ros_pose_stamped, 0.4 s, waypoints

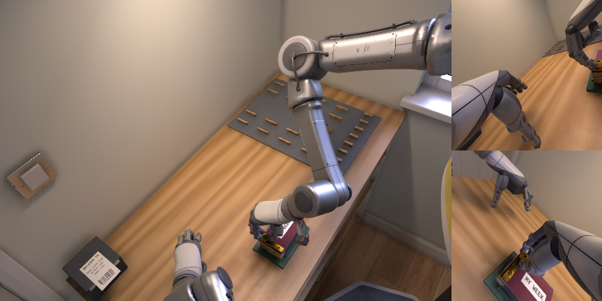R 459 -23 79, -1 1 -100, 100 -3 -1, 10, tips 16 37 134, 26 64 135, 6 62 135, -11 47 60. L 610 86 66, 5 -33 -94, -53 79 -31, 104, tips 9 10 133, 25 -112 135, 6 -113 135, -11 -113 131. Base. Camera 342 417 956, 28 -60 -75, -94 -33 -9
right_pose: {position: {x: 0.4586, y: -0.0228, z: 0.0794}, orientation: {x: -0.716, y: -0.698, z: 0.000, w: 0.007}}
right_gripper: {position: 0.0097}
right_thumb: {thumb_x: 0.0164, thumb_y: 0.0371, thumb_z: 0.1339}
right_index: {index_x: 0.0259, index_y: 0.0639, index_z: 0.1353}
right_middle: {middle_x: 0.0064, middle_y: 0.0620, middle_z: 0.1350}
right_ring: {ring_x: -0.0107, ring_y: 0.0471, ring_z: 0.0601}
left_pose: {position: {x: 0.6104, y: 0.0860, z: 0.0665}, orientation: {x: 0.279, y: -0.945, z: 0.170, w: 0.022}}
left_gripper: {position: 0.1037}
left_thumb: {thumb_x: 0.0088, thumb_y: 0.0099, thumb_z: 0.1331}
left_index: {index_x: 0.0249, index_y: -0.1124, index_z: 0.1349}
left_middle: {middle_x: 0.0065, middle_y: -0.1126, middle_z: 0.1353}
left_ring: {ring_x: -0.0113, ring_y: -0.1133, ring_z: 0.1313}
base: {forward: 0.0000, left: 0.0000, turn_left: 0.000}

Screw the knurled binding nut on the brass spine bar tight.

right_pose: {position: {x: 0.4569, y: -0.0203, z: 0.0793}, orientation: {x: -0.857, y: -0.516, z: 0.002, w: -0.001}}
right_gripper: {position: 0.0000}
right_thumb: {thumb_x: 0.0143, thumb_y: 0.0446, thumb_z: 0.1309}
right_index: {index_x: 0.0249, index_y: 0.0579, index_z: 0.1333}
right_middle: {middle_x: 0.0064, middle_y: 0.0600, middle_z: 0.1340}
left_pose: {position: {x: 0.6105, y: 0.0872, z: 0.0663}, orientation: {x: 0.279, y: -0.945, z: 0.170, w: 0.022}}
base: {forward: 0.0003, left: 0.0001, turn_left: 0.000}
